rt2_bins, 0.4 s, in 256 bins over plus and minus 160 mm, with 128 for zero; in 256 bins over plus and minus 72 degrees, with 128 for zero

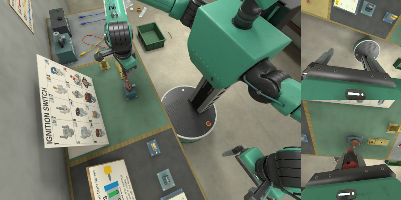R 512 -120 212, 0 0 -100, 12 -99 0, 32. L 371 423 254, 0 0 -100, 0 -100 0, 110. Base. Camera 631 279 765, -24 -37 -90, -87 49 3

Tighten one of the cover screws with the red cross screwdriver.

0 129 128 128 128 128 36 238 128 128 128 128 128 128 0 128 128 128
